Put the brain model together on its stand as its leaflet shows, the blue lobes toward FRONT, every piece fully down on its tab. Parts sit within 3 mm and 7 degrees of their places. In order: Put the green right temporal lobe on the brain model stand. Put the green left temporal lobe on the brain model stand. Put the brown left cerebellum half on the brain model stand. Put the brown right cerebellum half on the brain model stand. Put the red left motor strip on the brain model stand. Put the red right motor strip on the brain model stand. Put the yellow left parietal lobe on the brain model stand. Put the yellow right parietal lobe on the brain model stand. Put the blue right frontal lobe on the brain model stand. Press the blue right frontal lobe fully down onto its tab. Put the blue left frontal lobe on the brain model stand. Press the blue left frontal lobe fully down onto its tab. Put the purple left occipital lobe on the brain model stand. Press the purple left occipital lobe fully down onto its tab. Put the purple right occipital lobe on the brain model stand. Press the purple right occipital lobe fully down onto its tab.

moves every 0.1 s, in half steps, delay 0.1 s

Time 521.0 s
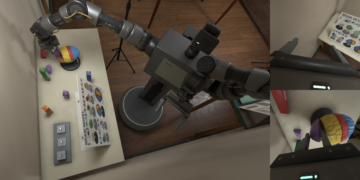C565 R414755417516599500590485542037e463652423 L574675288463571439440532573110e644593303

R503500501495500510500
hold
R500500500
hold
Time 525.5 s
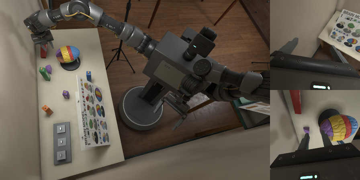C565 R404746417510599496590492542041e464654419 L574683288463571439440532573110e643601303

Re508520495 L500544500e500544500
Re508520495 L500542500e503542501
Re508520495 L502538499e502540499
Re507518493 L503536501e502538499
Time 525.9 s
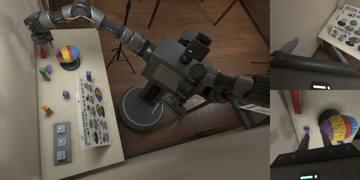C565 R404746417510599496590492542041e466658418 L574691288463571439440532573110e643610303

Re506516494 L503532501e500532500
Re504514495 L500526500e500526500
R500502500 L500516500e500516500
L500508500e500508500
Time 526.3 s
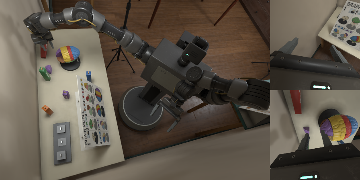C565 R404746417510599496590492542041e467661418 L574696288463571439440532573110e643614303

hold
hold
R493500478500506504500
R486506455502512511506
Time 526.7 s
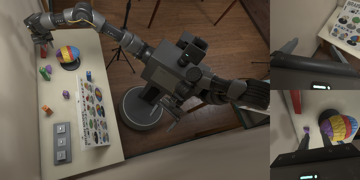C565 R404746416509599496591493541041e467661417 L574697288463571439440532573110e643615303

R481526443502518515500
R481548451503524519510
R485568465501528521500
R487574475499528522500
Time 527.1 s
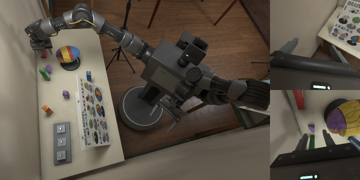C565 R400755406497600498596504526052e466664418 L575697288463571439440531573110e643615303

R489574483499526522500
R490566485498522520500
R494550490498516515500
R496534493498508508503
